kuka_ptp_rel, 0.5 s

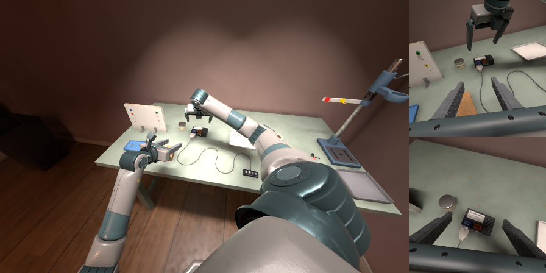R joints 42 53 -27 101 -145 98 64, 679 -545 129, 43 -34 -83, -69 -72 -7, 128. L joints 36 -10 -45 95 -150 63 -8, 608 -301 130, 39 -80 -45, -90 -43 -2, 69. Torso joints 690. Camera 116 -62 624, 55 -52 -65, -69 -72 0

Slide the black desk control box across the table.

R: PTP_REL {A1 6.91, A2 -0.96, A3 -10.99, A4 -9.68, A5 2.78, A6 0.59, A7 8.87}
L: PTP_REL {A1 3.34, A2 -0.24, A3 -5.89, A4 -6.53, A5 0.42, A6 -4.60, A7 4.79}
